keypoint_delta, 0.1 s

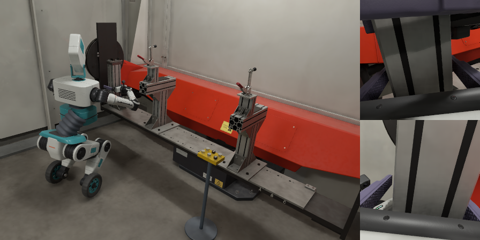R -636 820 2582, -83 -1 56, 56 0 83, 128. L -553 914 2577, 89 -2 45, 45 0 -89, 128. Base. Camera 1043, 3 41 91, 100 -7 0

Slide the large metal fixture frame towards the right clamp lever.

R481493486500501482484495492 L507493474498500488510492493 B500500500
